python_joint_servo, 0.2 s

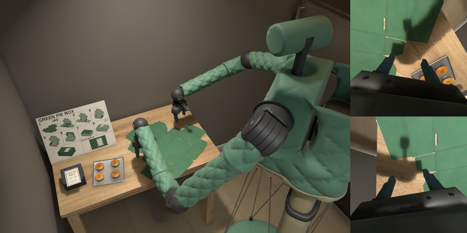R joints 57 43 -85 94 61 -79 58, 747 -246 95, -1 -9 -100, 8 99 -9, 74. L joints 30 19 -38 89 28 -103 30, 776 143 97, 0 9 -100, 8 99 9, 69. Torso joints 931. Base. Camera -86 1062 1466, 42 -62 -66, -85 -53 -3
right.servo_j([1.000, 0.753, -1.480, 1.636, 1.073, -1.377, 1.017])
right.gripper.move(0.074)
left.servo_j([0.518, 0.339, -0.666, 1.547, 0.497, -1.802, 0.529])
left.gripper.move(0.069)
torso.move(0.931)
base.move(0.000, 0.000, 0.000)

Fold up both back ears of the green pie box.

right.servo_j([0.973, 0.733, -1.484, 1.596, 1.049, -1.344, 1.006])
right.gripper.move(0.043)
left.servo_j([0.504, 0.336, -0.672, 1.508, 0.482, -1.752, 0.521])
left.gripper.move(0.039)
